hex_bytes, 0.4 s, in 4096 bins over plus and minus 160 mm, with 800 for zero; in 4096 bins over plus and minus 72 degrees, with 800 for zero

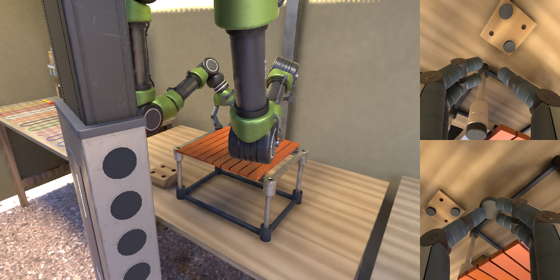R 215 357 964, 0 100 1, 22 1 -98, 12, tips 0 -14 144, 12 15 146, -12 15 146. L 55 380 1078, -1 100 -1, 98 0 -17, 19, tips 0 18 146, 12 -17 146, -12 -17 146. Base. Camera 557, 0 38 92, 100 1 0

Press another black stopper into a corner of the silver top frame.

928CF664180080889FFFF8008008008008008008008008009E88E0AE08037FE6B5D9A800800800800800800800800800800800800
